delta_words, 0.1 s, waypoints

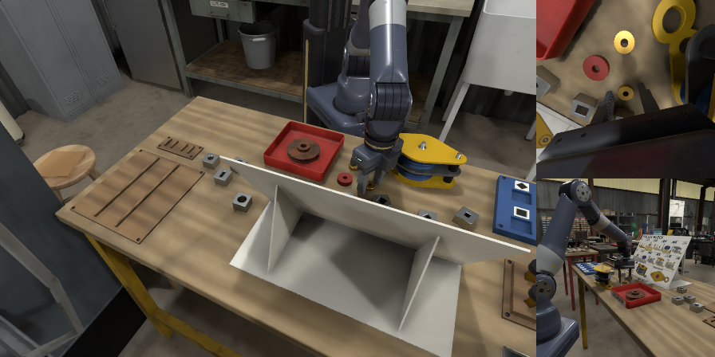R 212 589 561, -1 100 -1, 84 1 55, 43. Camera 607, -4 70 71, 100 6 0

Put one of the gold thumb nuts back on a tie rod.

R down 2 ccw 1
